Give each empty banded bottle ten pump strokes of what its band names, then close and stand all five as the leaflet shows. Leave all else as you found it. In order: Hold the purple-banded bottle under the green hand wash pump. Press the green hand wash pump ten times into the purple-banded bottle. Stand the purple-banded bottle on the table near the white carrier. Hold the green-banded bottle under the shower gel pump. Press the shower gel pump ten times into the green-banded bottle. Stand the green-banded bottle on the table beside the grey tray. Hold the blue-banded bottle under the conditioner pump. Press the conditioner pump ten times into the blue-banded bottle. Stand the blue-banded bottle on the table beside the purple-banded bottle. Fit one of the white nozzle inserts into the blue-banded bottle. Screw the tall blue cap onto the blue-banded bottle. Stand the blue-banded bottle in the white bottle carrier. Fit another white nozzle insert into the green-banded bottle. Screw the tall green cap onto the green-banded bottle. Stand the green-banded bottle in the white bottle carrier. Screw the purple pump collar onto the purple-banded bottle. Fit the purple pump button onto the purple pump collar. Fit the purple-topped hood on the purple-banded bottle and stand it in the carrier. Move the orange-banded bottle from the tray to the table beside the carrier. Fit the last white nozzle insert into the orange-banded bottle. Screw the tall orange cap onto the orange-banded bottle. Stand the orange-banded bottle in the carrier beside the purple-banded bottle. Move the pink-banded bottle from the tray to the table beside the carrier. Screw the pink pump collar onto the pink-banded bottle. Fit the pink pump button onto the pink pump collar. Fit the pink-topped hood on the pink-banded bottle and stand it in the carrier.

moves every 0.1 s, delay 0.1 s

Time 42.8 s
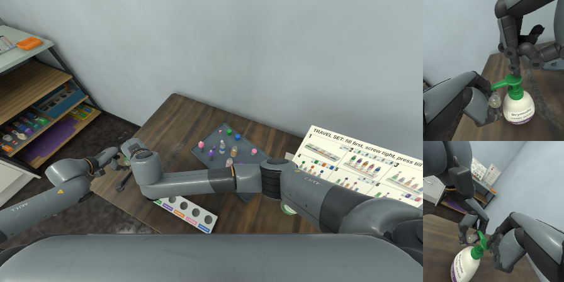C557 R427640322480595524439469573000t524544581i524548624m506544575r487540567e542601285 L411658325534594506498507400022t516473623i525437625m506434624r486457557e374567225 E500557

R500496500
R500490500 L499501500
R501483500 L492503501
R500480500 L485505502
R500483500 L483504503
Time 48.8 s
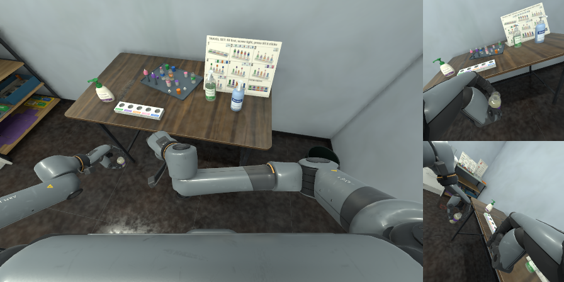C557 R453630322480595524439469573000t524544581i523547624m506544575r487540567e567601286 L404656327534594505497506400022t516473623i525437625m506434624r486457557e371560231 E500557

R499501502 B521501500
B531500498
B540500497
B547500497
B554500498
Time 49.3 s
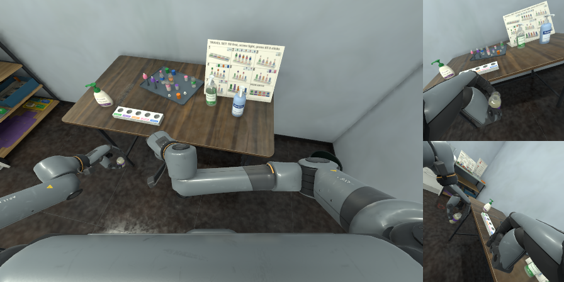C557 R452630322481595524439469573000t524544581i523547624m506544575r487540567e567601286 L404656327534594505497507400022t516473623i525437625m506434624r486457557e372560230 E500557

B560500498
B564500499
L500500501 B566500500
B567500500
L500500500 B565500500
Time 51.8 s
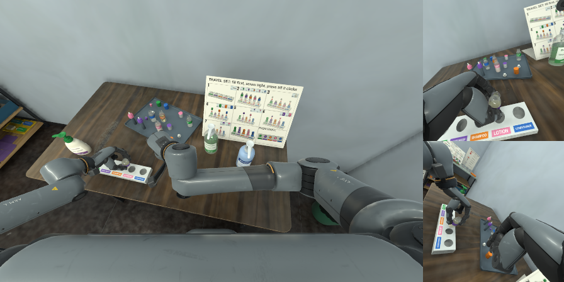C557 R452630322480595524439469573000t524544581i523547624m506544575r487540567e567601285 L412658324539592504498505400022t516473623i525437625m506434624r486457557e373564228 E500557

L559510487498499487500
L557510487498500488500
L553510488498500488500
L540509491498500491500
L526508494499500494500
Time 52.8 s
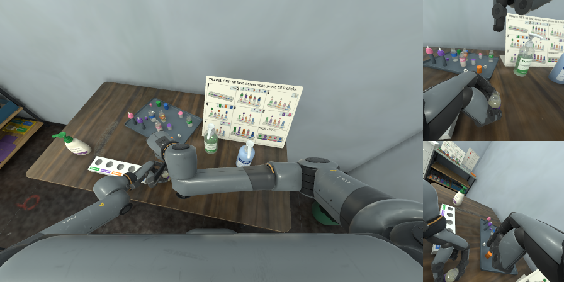C557 R452630322480595524439469573000t524544581i523547624m506544575r487540567e567601286 L450669315565576499499499400022t516473623i525437625m506434624r486457557e383588223 E500557

hold
L499501499500500500500
hold
L500501500
hold
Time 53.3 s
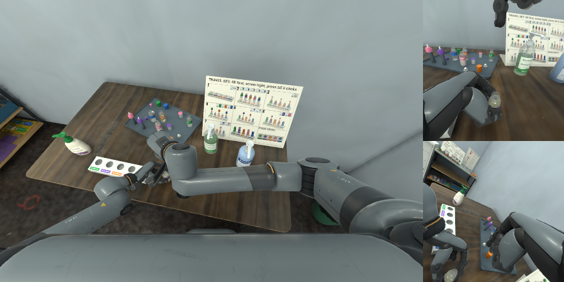C557 R452630322480595524439469573000t524544581i523547624m506544575r487540567e567601286 L450670315565576499499500400022t516473623i525436625m506434624r486457557e383588223 E500557

hold
hold
hold
hold
hold
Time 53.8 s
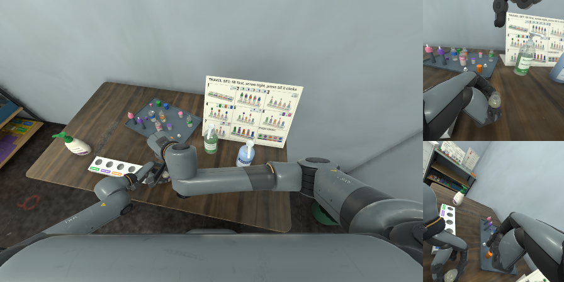C557 R452630322480595524439469573000t524544581i523547624m506544575r487540567e567601286 L450670315565576499499500400022t516473623i525437625m506434624r486457557e383588223 E500557

hold
hold
hold
hold
hold
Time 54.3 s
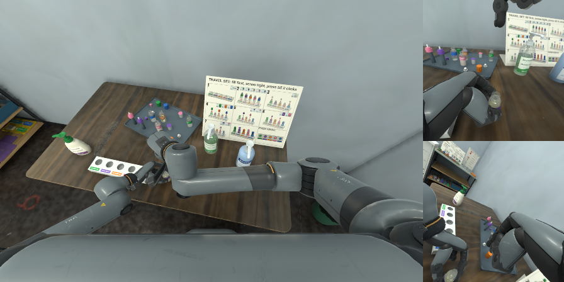C557 R452630322480595524439469573000t524544581i523547624m506544575r487540567e567601286 L450670315565576499499500400022t516473623i525437625m506434624r486457557e383588223 E500557

hold
hold
hold
hold
hold
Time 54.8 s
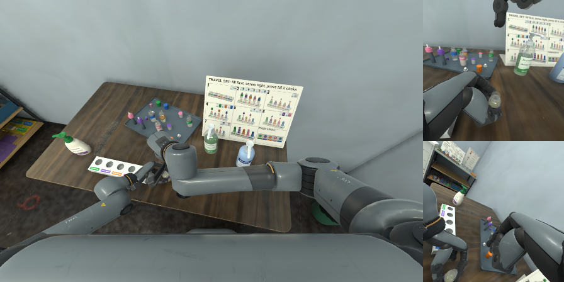C557 R452630322480595524439469573000t524544581i523547624m506544575r487540567e567601286 L450670315565576499499500400022t516473623i525437625m506434624r486457557e383588223 E500557

hold
hold
hold
Lm500510497
Lt502485496i500506498m500506498r500501502
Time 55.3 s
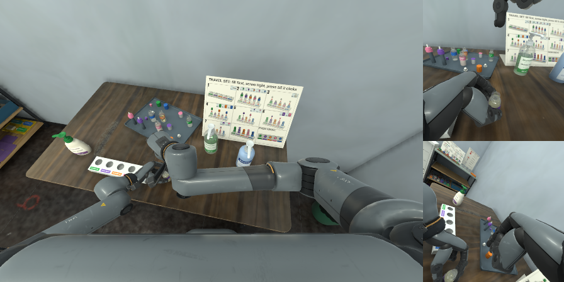C557 R452630322480595524439469573000t524544581i523547624m506544575r487540567e567601286 L450670315565576499499500400022t516473623i525437625m506434624r486457557e383588223 E500557

Lt501498499i500496499m500497499r500502506
Lt500508500i501488500m500490500r500501507
Lt500511500i501487500m500489500r500501506
Lt500511501r500501505
Lt500505500i500497500m500497500
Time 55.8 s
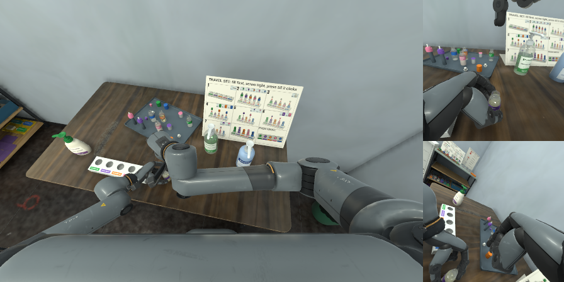C557 R452630322480595524439469573000t524544581i523547624m506544575r487540567e567601286 L450670315565576499499499400037t517479623i526426625m506425624r487459564e383588223 E500557

Lt500501500
hold
Lm500501500e498498503
hold
Le497496506
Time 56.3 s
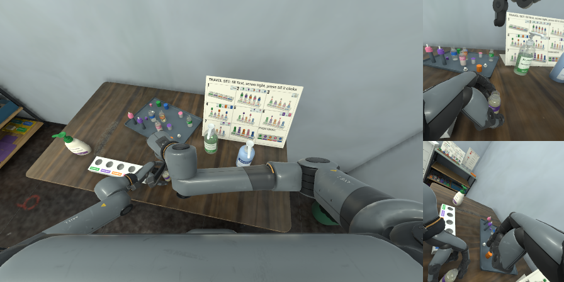C557 R452630322480595524439469573000t524544581i523547624m506544575r487540567e567601286 L450670315565576499499499400045t517484623i526423625m506422624r487460567e383588224 E500557

hold
hold
L500499500t500501500i500499500m500499500
L495494500
L489487500
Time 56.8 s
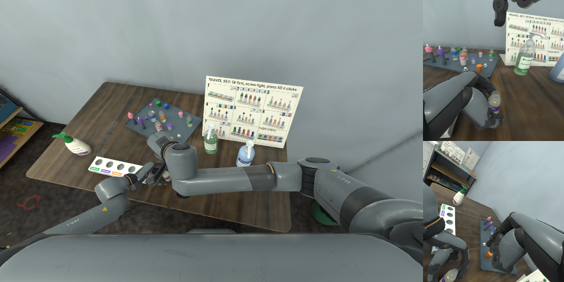C557 R452630322480595524439469573000t524544581i523547624m506544575r487540567e567601286 L450670315565576499499499400045t517484623i526423625m506423624r487460567e382587225 E500557

L485481498
L485475495
L491471488
L501471482
L504475488e495481490
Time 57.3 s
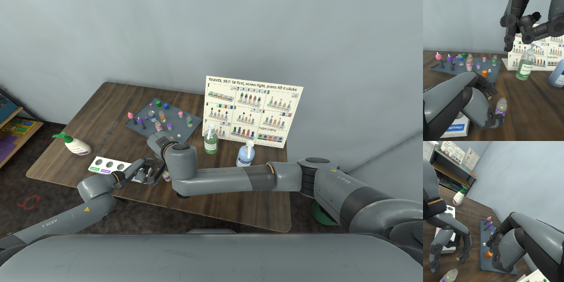C557 R452630322480595524439469573000t524544581i523547624m506544575r487540567e567601285 L443659313565576499500500400046t517485623i526422624m506422624r487460567e377575222 E500557

L504483501
L502492521
L501497541
L500500555
L501501563
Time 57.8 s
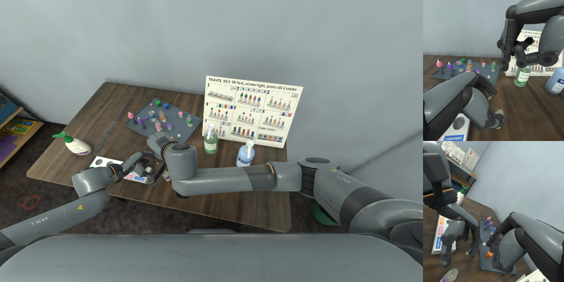C557 R452630322480595524439469573000t524544581i523547624m506544575r487540567e567601286 L445651319565576499499500400046t517485623i526422624m506422624r487460567e374571229 E500557

L500501568
L500500569
L501500568
L501500568500499501500
L501499567500496503500
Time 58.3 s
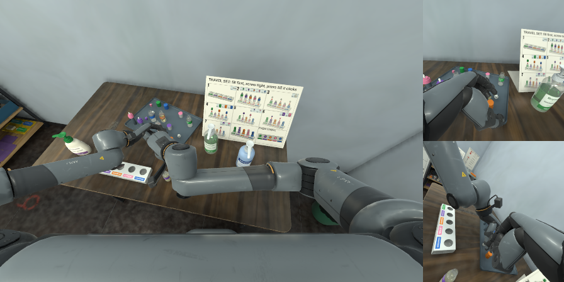C557 R452630322481595524439469573000t524544581i523547624m506544575r487540567e567601286 L446652355566575499499499400046t517485623i526422624m506422624r487460567e379570264 E500557

L501499567501494505500
L502500565500491506500
L503499564500488507500
L504497549500488507500
L507495532500490506500e521508515
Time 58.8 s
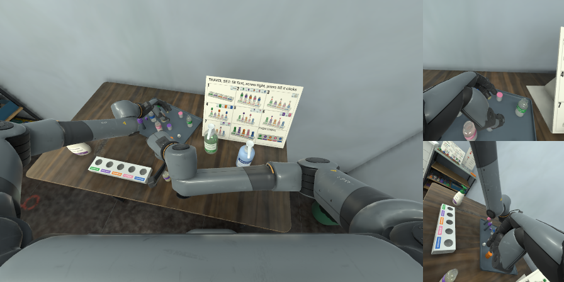C557 R452630322481595524439469573000t524544581i523547624m506544575r487540567e567601286 L446652392560580507512499401046t517485623i526422624m506422624r487460567e397568291 E500557

L512492512500491505500
L517487496499491505500
L520486485499492504500
L523490481500494503500
L525505483500496502500
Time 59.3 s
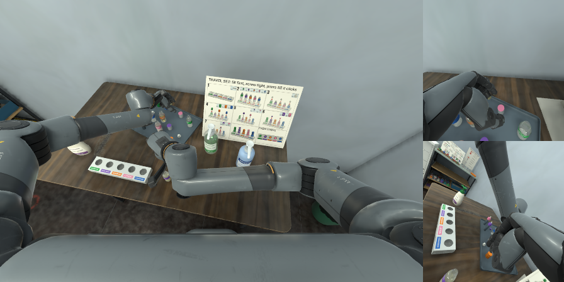C557 R452630322480595524439469573000t524544581i523547624m506544575r487540567e567601286 L453647397550585515529499404046t517485623i526422624m506422624r487460567e400572292 E500557

L526519489500498501500
L521523493500499501500
L514518496
L508510498
hold
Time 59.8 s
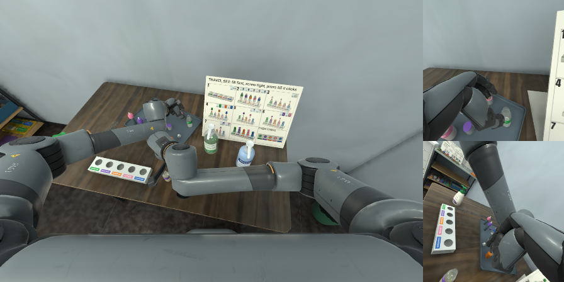C557 R452630322480595524439469573000t524544581i523547624m506544575r487540567e567601285 L464654391547587517534500406046t517485623i526422624m506422624r487460567e403581289 E500557

hold
hold
hold
hold
L500500499
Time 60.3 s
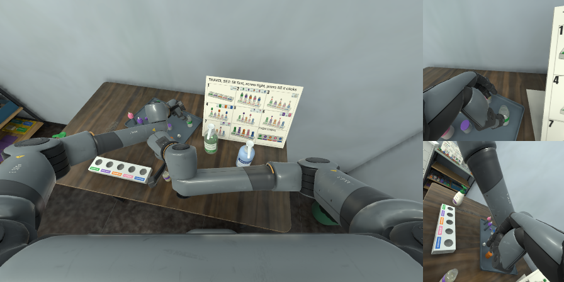C557 R452630322480595524439469573000t524544581i523547624m506544575r487540567e567601286 L465655391547587517534500406046t517485623i526422624m506422624r487460567e404582289 E500557

hold
hold
hold
hold
hold
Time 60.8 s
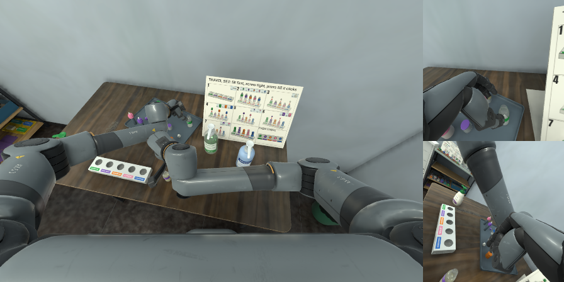C557 R452630322480595524439469573000t524544581i523547624m506544575r487540567e567601286 L465655391547587517534500406046t517485623i526422624m506422624r487460567e404582289 E500557

L501505499t500498500i500502500m500502500
L502511498t500495500r500500499e504503501
L505518498t500498500r500500499e508505503
L507522499t500493500i500503500m500503500e512508504
L509521500t500501500i500500501m500500501r500500501e515510503
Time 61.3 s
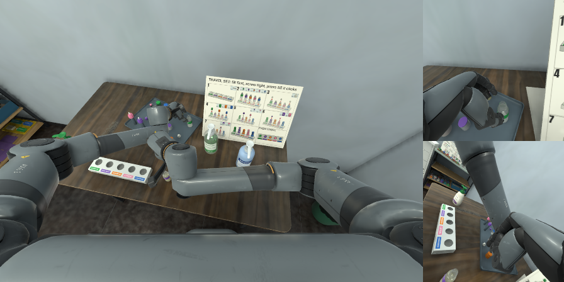C557 R452630322480595524439469573000t524544581i523547624m506544575r487540567e567601286 L466660391547587517534500406041t517482623i526424625m506424624r487460566e406583290 E500557

L509517502i500499500m500499500r500500501e515509504
L508513502i500499500
L505509502
L502504501
hold
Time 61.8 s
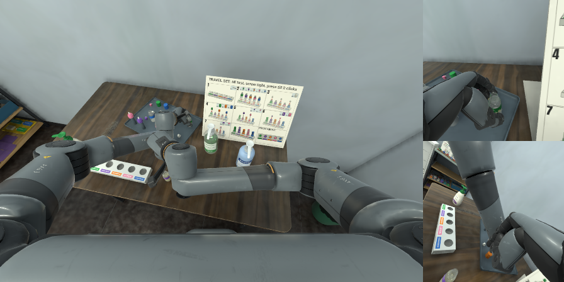C557 R452630322480595524439469573000t524544581i523547624m506544575r487540567e567601286 L470668391547587517534500406042t517482623i526424625m506424624r487460567e413588291 E500557

hold
Lt500497500i500503500m500502500
Lt500495500i500505500m500504500
Lt500495500i499505500m500504500
Lt500496500i499505500m500504500
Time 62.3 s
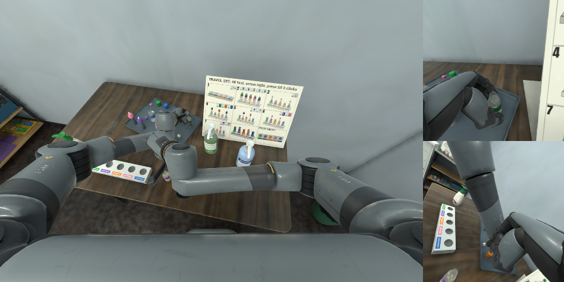C557 R452630322480595524439469573000t524544581i523547624m506544575r487540567e567601286 L470668392547587517534500406038t517480624i526427625m506426624r487460567e413588291 E500557

Lt500496500i499505500m500504500
Lt500496500i499506500m500504500
Lt500496500i499506500m500504500
Lt500496500i499506500m500504500
Lt500501500i500501499m500504500
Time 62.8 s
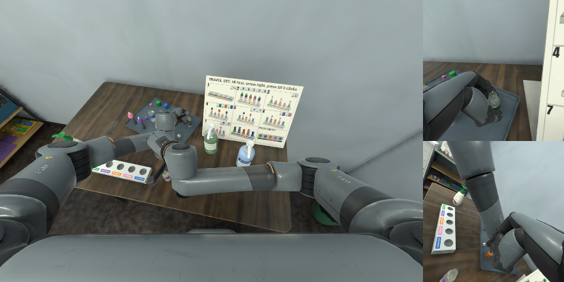C557 R452630322480595524439469573000t524544581i523547624m506544575r487540567e567601286 L470668392547587517534500406025t517475624i525434625m506432624r487460567e413588291 E500557

Lt500499500i500503499m500499500
Lt501490498i500506499m500502499r500500499
Lt502482495i499509498m500506498r500500497
Lt502477493i499512496m500509496
Lt502479494r500500497
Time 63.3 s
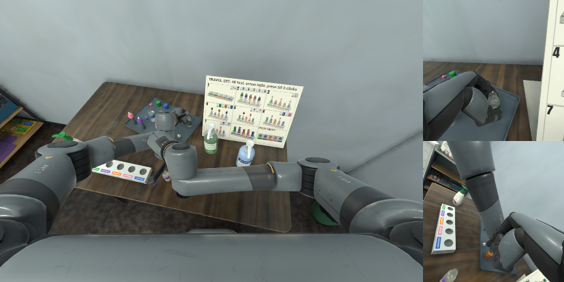C557 R452630322480595524439469573000t524544581i523547624m506544575r487540567e567601286 L470668392547587517534500406022t517474624i525436625m506434624r487460566e413588291 E500557

Li499513496m500510497r500500497
Lm500509497r500500497
Lt503479494r500500497
hold
Lr500499497
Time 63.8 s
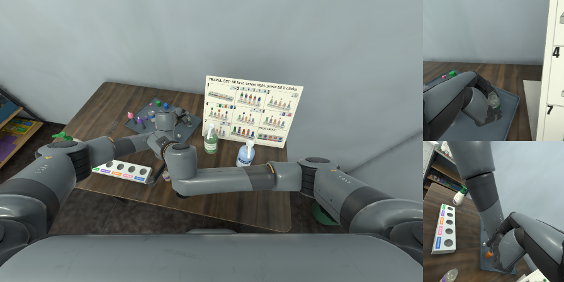C557 R452630322480595524439469573000t524544581i523547624m506544575r487540567e567601286 L470668392547587517534500406021t516473623i525437625m506434624r487460561e413588291 E500557

hold
hold
Lr500499498
hold
hold
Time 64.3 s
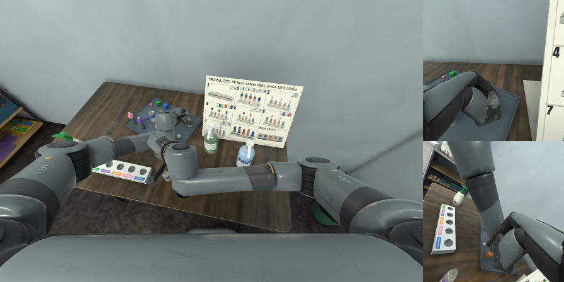C557 R452630322480595524439469573000t524544581i523547624m506544575r487540567e567601286 L470668392547587517534500406021t516473623i525437625m506434624r487459558e413588291 E500557

hold
hold
hold
hold
hold
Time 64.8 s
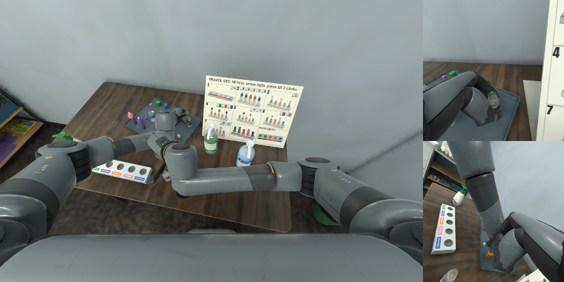C557 R452630322480595524439469573000t524544581i523547624m506544575r487540567e567601286 L470668392547587517534500406021t516473623i525437625m506434624r487458556e413588291 E500557

hold
hold
hold
hold
hold
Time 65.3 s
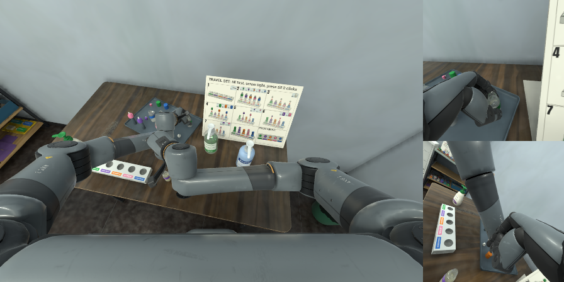C557 R452630322480595524439469573000t524544581i523547624m506544575r487540567e567601286 L470668392547587517534500406021t516473623i525437625m506434624r487458556e413588291 E500557

hold
hold
hold
hold
R500492500500497500500 L500493500
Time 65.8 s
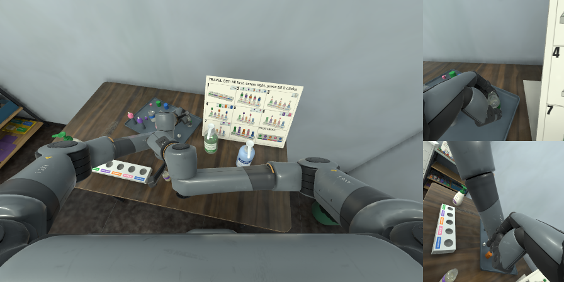C557 R452630322480595524439469573000t524544581i523547624m506544575r487540567e567601286 L470668392547587517534500406021t516473623i525437625m506434624r487458556e413588291 E500557

R501483500500494500500 L500486501
R503473501500490500500 L496484505
R505468503500486500500 L492488509
R512473509500485500500 L488493514
R522483516500485500500e532467514 L487498514
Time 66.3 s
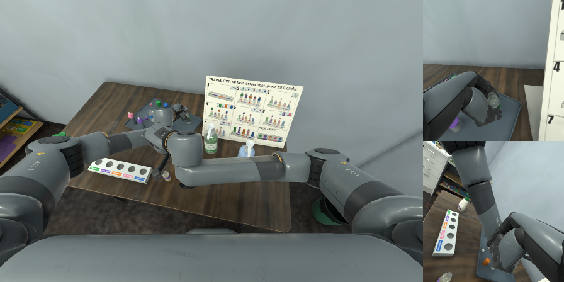C557 R453619323477595521429469564000t524544581i523547624m506544575r487540567e571595291 L468663394547587517534501406021t516473623i525437625m506434624r487458556e411584293 E500557

R535492526500482500500 L492500504
R544497533499479500500 L500498492
R540497529499482500500 L506498480
R532497524500486500500 L509497474e485500489
R528499521500487500500 L510497472
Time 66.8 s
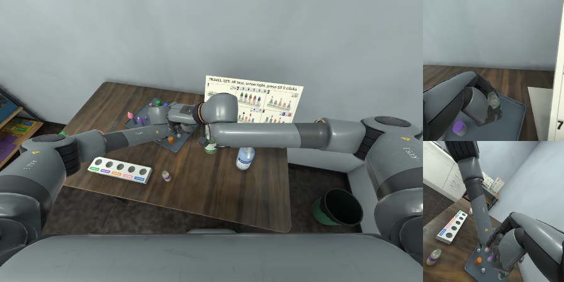C557 R471615335472595512412470537000t524544581i523547624m506544575r487540567e592571296 L466662393547587517534500406021t516473623i525437625m506434624r487458556e408583291 E500557

R527500521499488500500e503435511 L509498473499499500500
R524500520499491500500e499447508 L509499476499498500500
R521498519500493500500e501478501 L509499478500497500500
R519499514500492499500e504506497 L509498479500496500500
R518499512499491499500 L510497478499496500500
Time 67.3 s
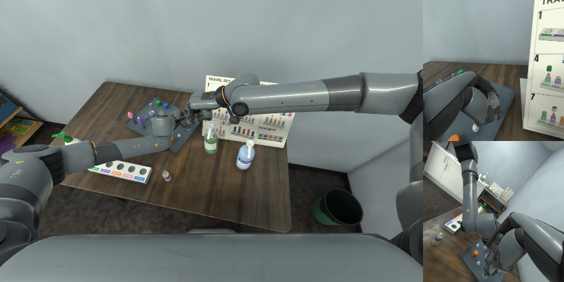C557 R485614346469595507407469518000t524544581i523547624m506544575r487540567e596546299 L471661379546587518537500407021t516473623i525437625m506434624r487458556e402585285 E500557

R518499512499491500500 L509498477499497501500
R522499517500489500500 L513497468499492501500e497505491
R527501521500486499500 L520497451499485502500e501513487
R523507517500486500500 L524495442499482502500e508521486
R514515510500488500500 L526495439498481503500e515526487
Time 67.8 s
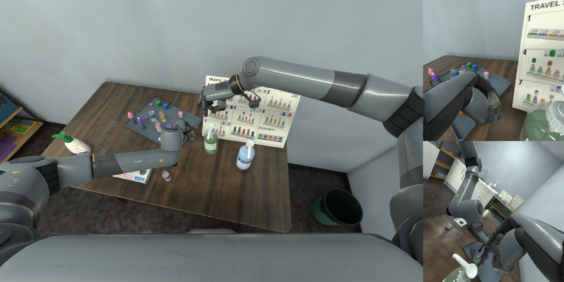C557 R497614355470595500405470499000t524544581i523547624m506544575r487540567e597556297 L478659361541588524551500414021t516473623i525437625m506434624r487458556e400589280 E500557

R506519505500491500500 L524495445498482503500e521527490
R501519502500494500500 L522496454498483502500e524525491
R500514500500496499500 L525499466498485502500e531524496
R500505500500499499500 L529502480498488502500e537521501
L525502491499491501500
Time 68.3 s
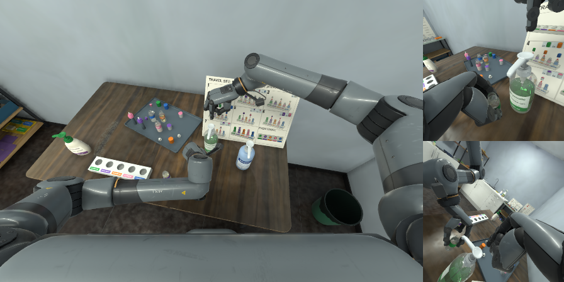C557 R501623357470595495406469484000t524544581i523547624m506544575r487540567e591563300 L490656334528590533576500435021t516473623i525437625m506434624r487458556e411602274 E500557

L515500498499493501500
L504497505499493501500
L497494512499493500500
L497493516499495500500
L501494516
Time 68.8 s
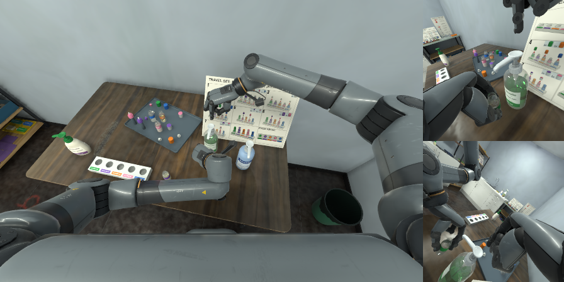C557 R501623358470595495406469484000t524544581i523547624m506544575r487540567e590563300 L495656335522591535585500448021t516473623i525437625m506434624r487458556e423607276 E500557

L503496512
hold
L500499500
L499499499500499500500
hold
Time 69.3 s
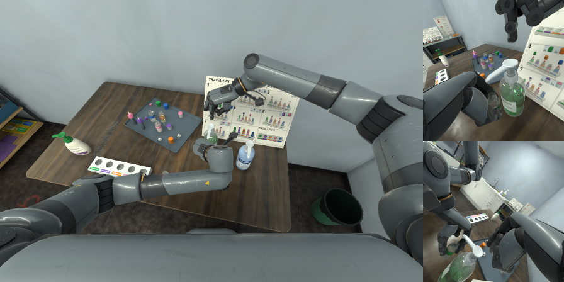C557 R501623358470595495406469484000t524544581i523547624m506544575r487540567e590563300 L496654339521591535586500449021t516473623i525437625m506434624r487458556e425606277 E500557

hold
hold
hold
R500504500 L500497501502500500500
R499509500 L499493503503500499500e497496504
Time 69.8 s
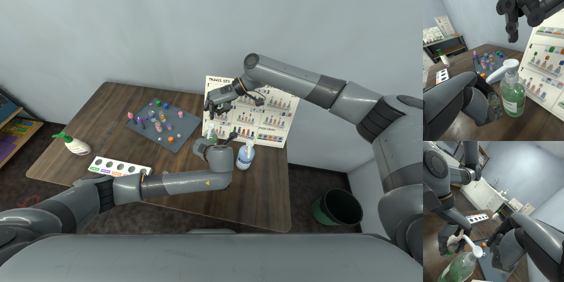C557 R501623358470595495406469484000t524544581i523547624m506544575r487540567e590563300 L496654339520591535586500450021t516473623i525437625m506434624r487458556e425606277 E500557

R499514501 L499491504503500499500
R499517501 L500492504503501499500
R499515500 L499496502
R500511500 L499498500501500500500
R500505500
